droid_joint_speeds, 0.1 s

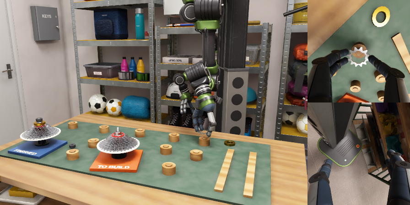R joints 2 -48 121 0 -100 -62, 91 -143 844, -4 57 -82, 63 65 42, 126, tips 0 -75 146, 12 74 147, -12 74 147. L joints 66 -18 130 -27 -83 -138, 160 515 970, 1 -1 -100, -36 93 -1, 47, tips 0 32 145, 12 -32 147, -12 -33 147. Torso joints 728. Base. Camera 427 1541 1352, -6 -97 -24, -100 7 -2

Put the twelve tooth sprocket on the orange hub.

[-0.01, 0.00, 0.00, 0.01, 0.00, 0.01, 0.00, 0.000, 0.000, 0.000, 0.000, 0.000, 0.000, 0.000, 0.000, 0.000, -0.38, 0.46, 0.08, -0.04, -0.50, -0.19, 0.74, 0.000, 0.000, 0.000, 0.000, 0.000, 0.000, 0.000, 0.000, 0.000, 0.000, 0.000, 0.000, 0.00]
